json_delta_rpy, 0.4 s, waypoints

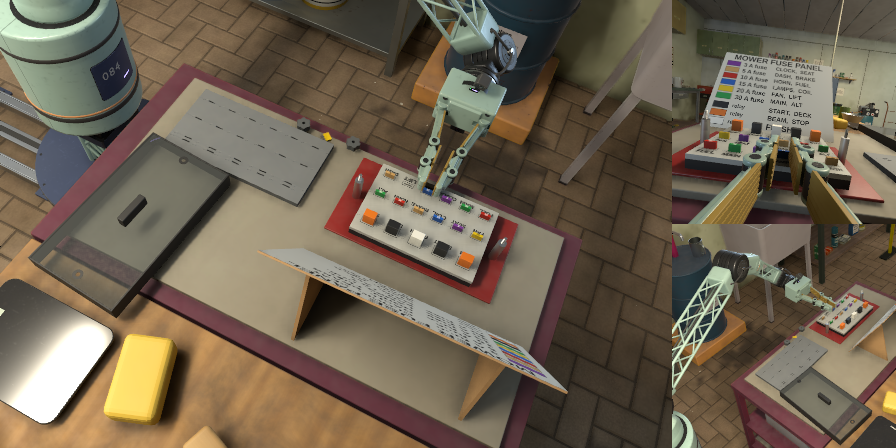R 982 -67 923, 2 -100 -8, -100 -2 0, 17. Base. Camera 1022 -716 1800, -16 47 -87, 89 44 8

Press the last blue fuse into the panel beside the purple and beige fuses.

{"arm": {"position": {"x": 0.2, "y": -1.4, "z": 0.1}, "rotation": {"roll": 1.7, "pitch": 0.3, "yaw": -0.1}, "grip": 0.18}, "base": {"forward": 0.1, "left": 0.0, "turn_left": 0.0}}
